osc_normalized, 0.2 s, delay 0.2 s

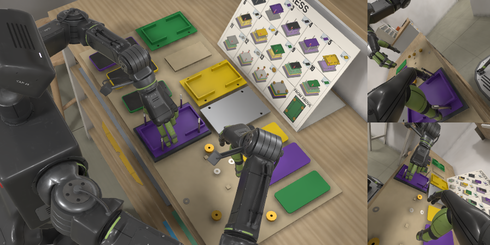R 443 -211 127, 0 0 -100, 24 97 0, 82, tips 15 -1 125, 24 95 126, 6 96 125, -10 40 66, -22 39 59. L 356 6 49, 13 -1 -99, -1 100 -1, 92, tips 16 7 125, 24 -99 126, 7 -101 126, -10 -40 65, -21 -39 59. Base. Camera 3 -709 1191, 30 50 -81, 85 -52 0

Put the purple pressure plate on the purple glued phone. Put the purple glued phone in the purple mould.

[0.230, -0.064, -0.061, -0.016, -0.045, 0.097, -0.71, 0.000, 0.000, 0.000, 0.000, 0.000, 0.000, 0.000, 0.000, 0.000, 0.000, 0.000, 0.000, 0.000, 0.000, 0.000, 0.007, 0.100, 0.215, 0.007, 0.012, -0.001, -0.95, -0.006, 0.076, -0.014, 0.000, -0.019, -0.006, 0.000, -0.034, 0.000, 0.000, -0.002, 0.026, -0.006, -0.001, 0.026, 0.000, 0.000, 0.000]
